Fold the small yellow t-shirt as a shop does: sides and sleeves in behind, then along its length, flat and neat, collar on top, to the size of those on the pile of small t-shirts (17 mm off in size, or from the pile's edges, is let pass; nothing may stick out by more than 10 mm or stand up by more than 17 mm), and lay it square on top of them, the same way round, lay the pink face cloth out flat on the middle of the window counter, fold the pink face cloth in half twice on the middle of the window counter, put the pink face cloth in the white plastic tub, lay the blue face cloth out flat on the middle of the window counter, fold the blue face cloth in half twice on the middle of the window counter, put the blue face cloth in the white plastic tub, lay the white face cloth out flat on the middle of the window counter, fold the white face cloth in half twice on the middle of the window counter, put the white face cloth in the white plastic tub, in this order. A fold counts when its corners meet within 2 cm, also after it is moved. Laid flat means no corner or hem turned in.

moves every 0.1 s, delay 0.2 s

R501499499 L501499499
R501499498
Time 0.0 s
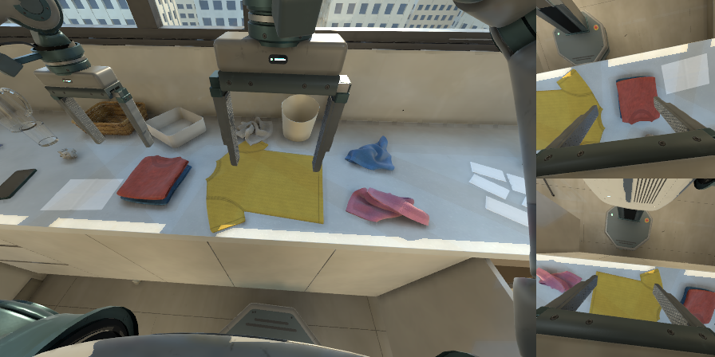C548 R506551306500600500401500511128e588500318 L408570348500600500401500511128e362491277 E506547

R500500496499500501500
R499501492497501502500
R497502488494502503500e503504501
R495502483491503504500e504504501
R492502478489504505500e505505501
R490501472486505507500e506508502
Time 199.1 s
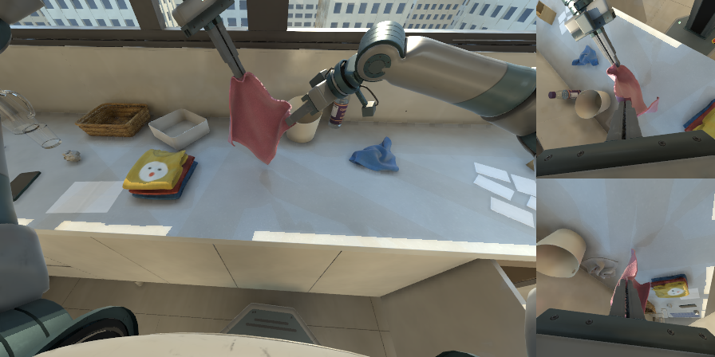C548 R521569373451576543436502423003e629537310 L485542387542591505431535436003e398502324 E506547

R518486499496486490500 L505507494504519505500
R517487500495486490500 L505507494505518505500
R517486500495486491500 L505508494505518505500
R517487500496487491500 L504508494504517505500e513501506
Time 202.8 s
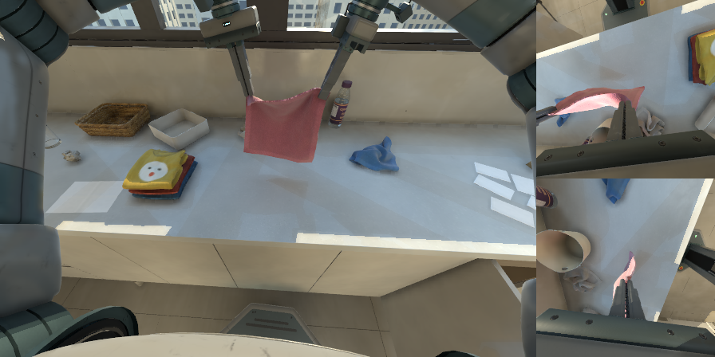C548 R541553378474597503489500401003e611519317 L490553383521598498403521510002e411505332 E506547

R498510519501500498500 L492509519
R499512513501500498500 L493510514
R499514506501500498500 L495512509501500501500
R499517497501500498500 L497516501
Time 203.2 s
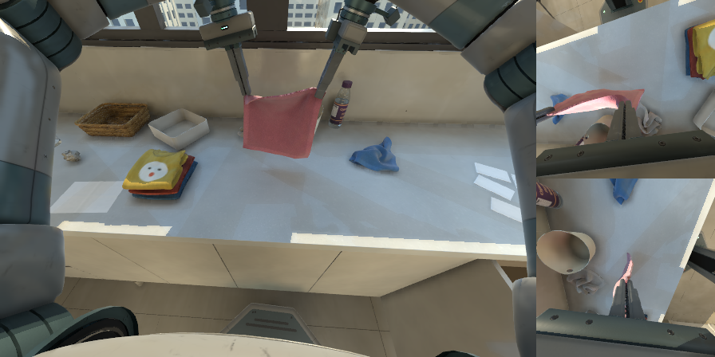C548 R541556386476597502489500401003e605520320 L487556391521598497403521510002e414507333 E506547

R499520490502500498500 L498519494501500502500
R499524483502500498500 L498523485
R498527477502499498500 L498526479500500502500e487508499
R499529475502499498500 L498529475500500502500e486508498
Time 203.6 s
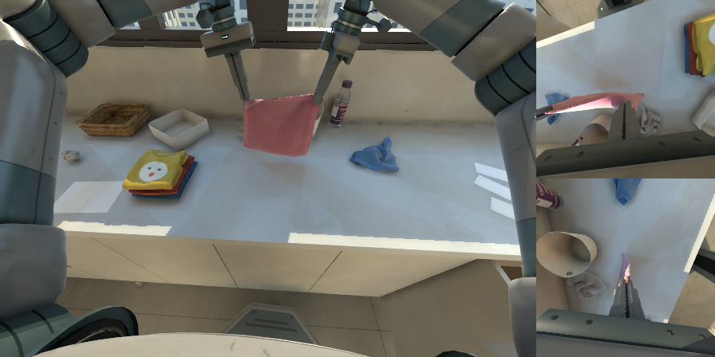C548 R541562387479598504489501401003e606522320 L486561393520598498403520510002e413510334 E506547

R498528475502499498500e516512495 L498529474500500502500
R498528475502500498500 L497529474500500502500
R498528475502500498500 L497529475500500502500
R497529474502500498500 L497529474500500502500
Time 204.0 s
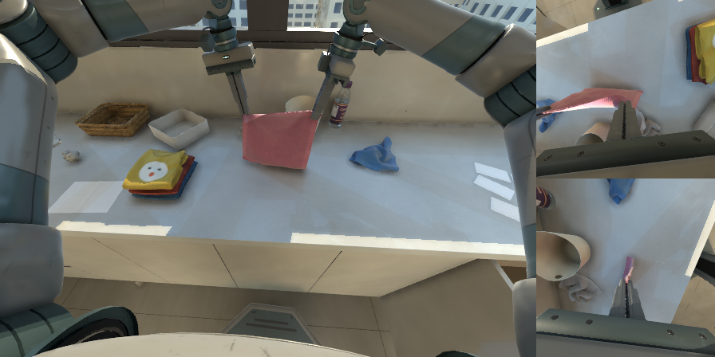C548 R540572380481598506490504401003e613527318 L485571386517598499402518510002e407512333 E506547

R498529474502500498500 L498529474500500503500
R498529474502500498500 L498528473
R498529473502500498500 L498529473500500503500
R498528473502500499500 L497529473e493509500
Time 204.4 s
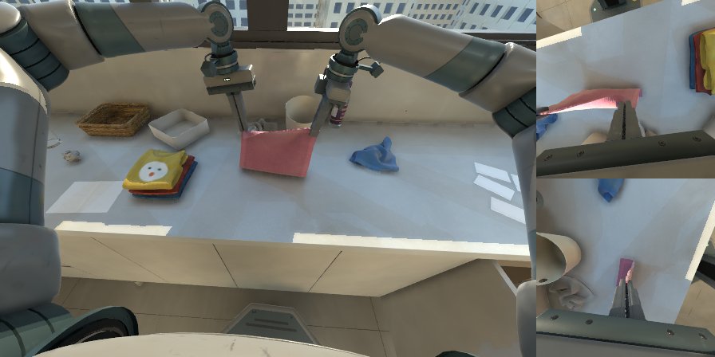C548 R539582371484598509490507401003e618531316 L484581378515599499402515510002e402515332 E506547

R497528472502500498500 L497529472500501502500e495507500
R497528472502500498500 L498528472500501502500
R497527473503500498500e507511497 L498528472500500502500
R498527473503500498500e507511497 L497527473500500503500
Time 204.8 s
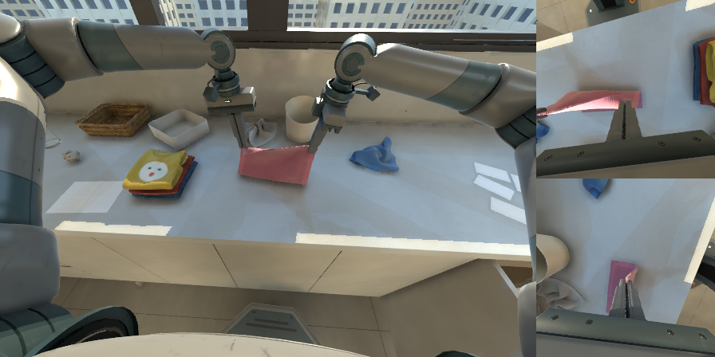C548 R538592363486598512490510401003e622536315 L483591369512599499401512510002e399518332 E506547

R498527473503500498500e505510498 L497527473500500503500
R498526473503500498500 L497526473500500503500
R498525474503500498500 L498526473500500503500
R497524475503500498500 L498525473
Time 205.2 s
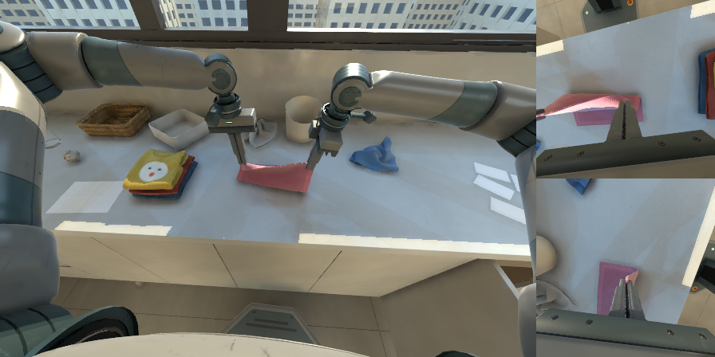C548 R537602354489598515490514402003e624539314 L482601360509600499401509510002e397520332 E506547

R497523475503500498500 L498524474500500503500
R498522475503500498500 L497522475
R498520476503500498500 L498521476500500503500
R498519477502500498500 L498519476
